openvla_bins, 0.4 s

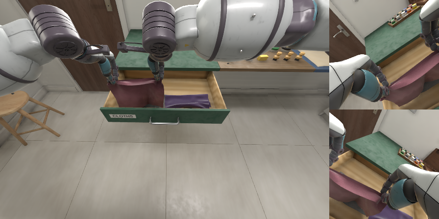R -30 -135 531, 0 63 78, 2 -78 63, 0, tips 23 65 149, 30 82 153, 5 77 153. L -230 -130 536, 0 63 78, -2 78 -63, 0, tips 24 -55 153, 31 -74 153, 4 -63 154. Base. Camera 1223, 0 -62 -79

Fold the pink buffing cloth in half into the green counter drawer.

129 126 159 128 128 128 0 128 128 128 128 128 128 128 128 128 129 126 160 129 129 127 0 128 128 128 128 128 128 128 128 128 128 128 128
